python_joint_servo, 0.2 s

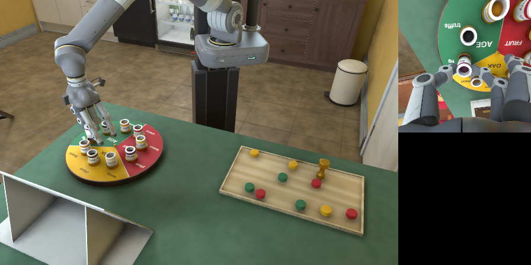R joints 52 48 -15 82 -2 60 -129, 363 -565 93, 0 0 -100, 75 66 0, 28, tips 0 -27 176, 30 95 176, 0 23 178, -30 102 174. Torso joints 820. Base. Camera 1351 -338 769, -78 14 -60, 18 98 -1
arm.servo_j([0.904, 0.844, -0.265, 1.433, -0.027, 1.045, -2.244])
arm.gripper.move(0.028)
arm.move_thumb(0.000, -0.027, 0.176)
arm.move_index(0.030, 0.095, 0.176)
arm.move_middle(0.000, 0.023, 0.178)
arm.move_ring(-0.030, 0.102, 0.174)
torso.move(0.820)
base.move(0.000, 0.000, 0.000)

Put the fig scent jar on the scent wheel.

arm.servo_j([0.905, 0.851, -0.262, 1.435, -0.023, 1.035, -2.241])
arm.gripper.move(0.013)
arm.move_thumb(0.000, -0.013, 0.171)
arm.move_middle(0.000, 0.001, 0.169)
arm.move_ring(-0.030, 0.108, 0.170)
